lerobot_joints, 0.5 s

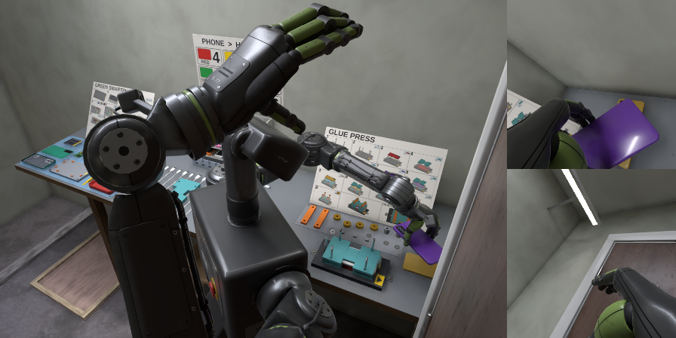R joints 51 139 51 91 -55 73 -140, 57 -200 770, 91 15 -39, 39 4 92, 96, tips 15 -12 123, 21 106 124, 4 106 125, -13 107 122, -28 104 102. L joints 88 20 -91 93 52 -79 78, 555 19 130, 1 1 -100, -100 -1 -1, 70, tips 15 -5 124, 24 -89 125, 7 -90 125, -10 -43 56, -22 -42 51. Torso joints 445. Base. Camera -146 -555 920, 27 79 -55, 93 -36 -4
{"right_j1.pos": 51.4, "right_j2.pos": 139.5, "right_j3.pos": 51.4, "right_j4.pos": 91.3, "right_j5.pos": -55.3, "right_j6.pos": 73.5, "right_j7.pos": -139.6, "right_grip.pos": 100, "right_thumb_x.pos": 15.0, "right_thumb_y.pos": -12.0, "right_thumb_z.pos": 123.1, "right_index_x.pos": 21.1, "right_index_y.pos": 105.7, "right_index_z.pos": 124.2, "right_middle_x.pos": 4.0, "right_middle_y.pos": 106.3, "right_middle_z.pos": 125.3, "right_ring_x.pos": -12.5, "right_ring_y.pos": 106.7, "right_ring_z.pos": 121.6, "right_little_x.pos": -28.1, "right_little_y.pos": 104.4, "right_little_z.pos": 102.2, "left_j1.pos": 88.2, "left_j2.pos": 19.8, "left_j3.pos": -90.9, "left_j4.pos": 92.9, "left_j5.pos": 51.8, "left_j6.pos": -79.4, "left_j7.pos": 77.8, "left_grip.pos": 72, "left_thumb_x.pos": 14.8, "left_thumb_y.pos": -5.0, "left_thumb_z.pos": 124.2, "left_index_x.pos": 24.0, "left_index_y.pos": -89.5, "left_index_z.pos": 125.3, "left_middle_x.pos": 6.5, "left_middle_y.pos": -89.6, "left_middle_z.pos": 125.3, "left_ring_x.pos": -9.8, "left_ring_y.pos": -42.6, "left_ring_z.pos": 55.9, "left_little_x.pos": -21.8, "left_little_y.pos": -42.4, "left_little_z.pos": 51.0, "t1.pos": 444.7, "forward.pos": 0.0, "left.pos": 0.0, "turn_left.pos": 0.0}

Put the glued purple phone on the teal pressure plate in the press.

{"right_j1.pos": 51.2, "right_j2.pos": 139.7, "right_j3.pos": 51.4, "right_j4.pos": 90.9, "right_j5.pos": -55.2, "right_j6.pos": 73.5, "right_j7.pos": -139.8, "right_grip.pos": 100, "right_thumb_x.pos": 14.9, "right_thumb_y.pos": -12.0, "right_thumb_z.pos": 123.1, "right_index_x.pos": 21.1, "right_index_y.pos": 105.6, "right_index_z.pos": 124.3, "right_middle_x.pos": 3.9, "right_middle_y.pos": 106.3, "right_middle_z.pos": 125.3, "right_ring_x.pos": -12.6, "right_ring_y.pos": 106.7, "right_ring_z.pos": 121.6, "right_little_x.pos": -28.2, "right_little_y.pos": 104.3, "right_little_z.pos": 102.2, "left_j1.pos": 89.3, "left_j2.pos": 33.9, "left_j3.pos": -90.0, "left_j4.pos": 103.1, "left_j5.pos": 66.6, "left_j6.pos": -59.7, "left_j7.pos": 39.8, "left_grip.pos": 57, "left_thumb_x.pos": 16.2, "left_thumb_y.pos": -28.4, "left_thumb_z.pos": 122.3, "left_index_x.pos": 22.7, "left_index_y.pos": -78.1, "left_index_z.pos": 125.3, "left_middle_x.pos": 5.6, "left_middle_y.pos": -77.1, "left_middle_z.pos": 124.0, "left_ring_x.pos": -9.9, "left_ring_y.pos": -42.1, "left_ring_z.pos": 56.4, "left_little_x.pos": -21.3, "left_little_y.pos": -41.5, "left_little_z.pos": 51.7, "t1.pos": 442.8, "forward.pos": 0.1, "left.pos": -0.1, "turn_left.pos": 0.0}
